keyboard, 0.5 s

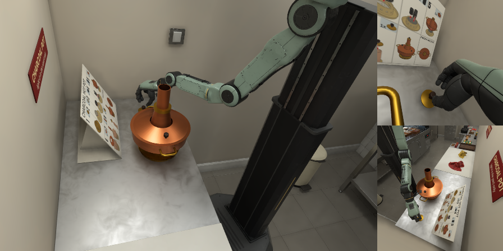R -122 868 1219, -14 99 9, -84 -17 52, 31, tips 20 31 149, 30 81 150, 8 81 150, -13 48 80. Camera 942, 9 63 77, 99 -14 0

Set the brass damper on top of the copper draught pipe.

> f26 w1 x7 thumb 0 4 0 index 0 -5 0 middle 1 -4 0
